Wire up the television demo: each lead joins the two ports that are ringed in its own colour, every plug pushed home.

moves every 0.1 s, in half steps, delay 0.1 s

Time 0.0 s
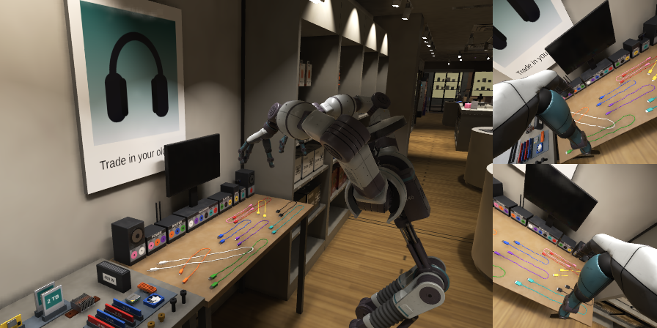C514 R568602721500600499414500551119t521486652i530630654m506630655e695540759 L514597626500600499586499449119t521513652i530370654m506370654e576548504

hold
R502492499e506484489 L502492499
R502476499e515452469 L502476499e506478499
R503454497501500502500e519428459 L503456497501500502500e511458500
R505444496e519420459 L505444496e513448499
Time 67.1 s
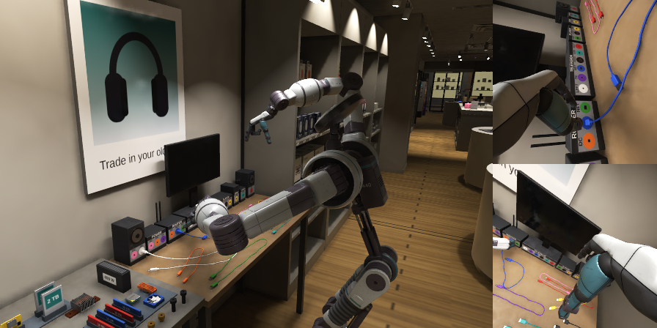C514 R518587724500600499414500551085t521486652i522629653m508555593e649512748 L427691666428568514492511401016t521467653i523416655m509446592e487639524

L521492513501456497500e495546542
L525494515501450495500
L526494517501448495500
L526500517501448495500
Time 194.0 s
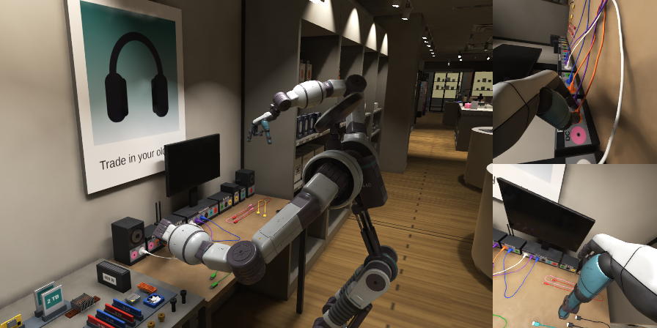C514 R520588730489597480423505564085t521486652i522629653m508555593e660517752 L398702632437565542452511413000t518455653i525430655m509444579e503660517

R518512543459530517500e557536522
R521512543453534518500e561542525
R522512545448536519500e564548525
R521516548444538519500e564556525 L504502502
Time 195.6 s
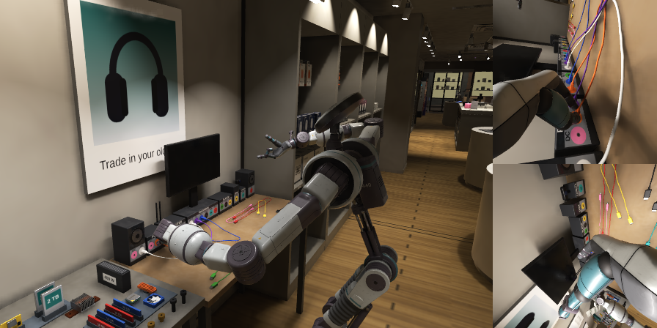C514 R528607767409469471465593509085t521486652i522629653m508554593e699579774 L398702632437565542453511413000t519455653i525430655m509444579e503660517

R486582504420526505500
R483586491423522503500
R481588483427520501500
R480588477430518499500
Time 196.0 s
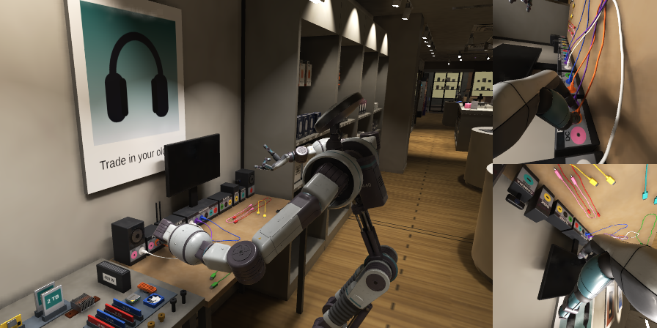C514 R525627769410460516457580457085t521486652i522629653m508554593e694604779 L398702632437565542453510413000t519455653i525430655m509444579e503660517

R479584468433516497500e466572513
R479580461440514496500e463562512
R478578455441512495500e460558512
R481576451448510494500e461556509
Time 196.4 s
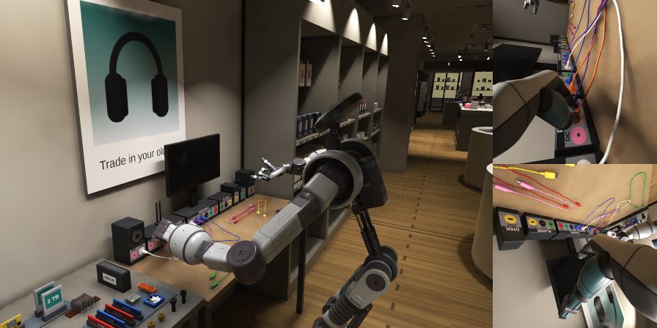C514 R521643765412472539452557433085t521486652i522629653m508554593e689615781 L398702632437565542453510413000t519455653i525430655m509444579e503660517

R484562456457508493500e465544507
R486556457461506493500e466538506
R488546460466504494500e471528506
R490538464473504493500
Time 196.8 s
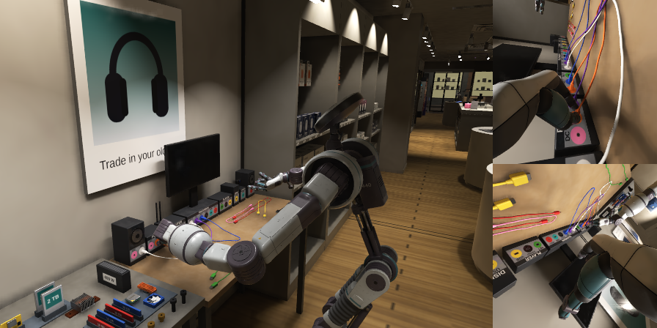C514 R517660754415494552449531420085t521486652i522629653m508554593e680628783 L398702632437565542453510413000t519455653i525430655m509444579e503660517

R493530472478504494500
R495522480484502496500
R499516487
R499506494497500499500
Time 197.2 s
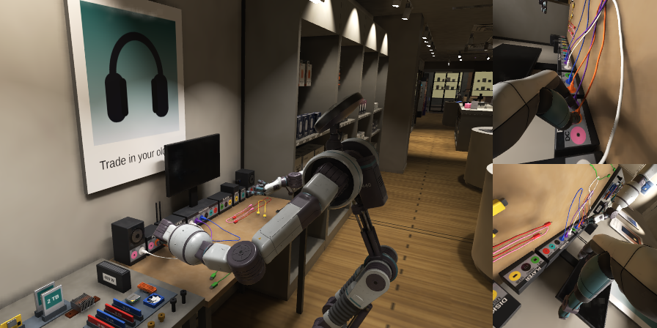C514 R515666748416505554448521417085t521486652i522629653m508554593e676632783 L398702632437565542453510413000t519455653i525430655m509444579e503660517

hold
R500500500
hold
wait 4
R499502505494510497500t500502501i500491502e489496504 Lt505480493i503520492
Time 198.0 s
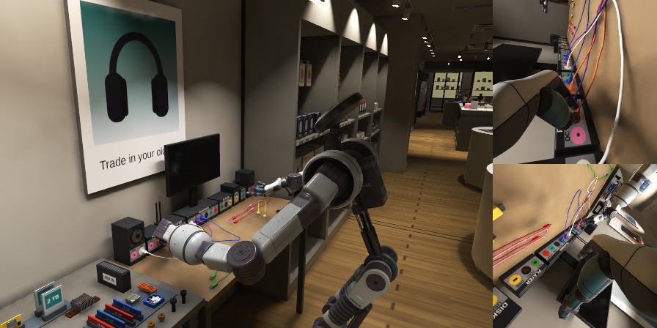C514 R515667748416505554448520417085t521486652i522629653m508554593e676632783 L398702632437565542453511413000t519455653i525430655m509444579e503660517

R497506511490520494500t500505501i500487502 Lt501495499i500505499
R493510516486530492500t500509501i500485501 Lt500501500i500499500
R493516520482538490500t500511501i500488500 L504496500
R491518524480544489500t500512501i500489500 L512482493498502501500i500499500
